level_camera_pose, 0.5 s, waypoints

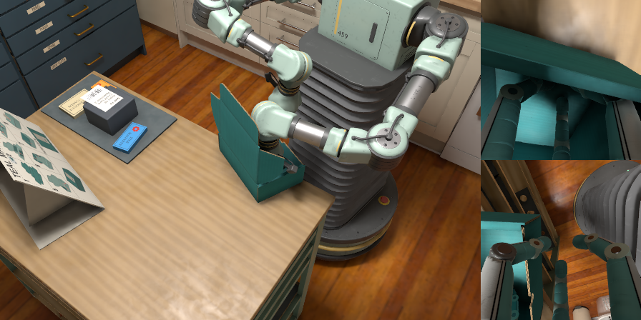R 109 972 955, -10 99 10, 99 9 4, 35, tips 0 -24 146, 23 13 147, -23 14 146. L 60 1013 777, -1 100 0, -25 0 -97, 26, tips 0 22 147, 17 -9 147, -19 -9 147. Base. Camera 1031, -1 77 64, 100 1 0
R527743489490599510599509504035t500500500i500500500m500500500 L515753444499600500475500403026t500500500i500500500m500500500 B500500500

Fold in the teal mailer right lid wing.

R517743490488599508596509526039t500494502 L516756444500600500475500403038t500505502i506498503m495492503
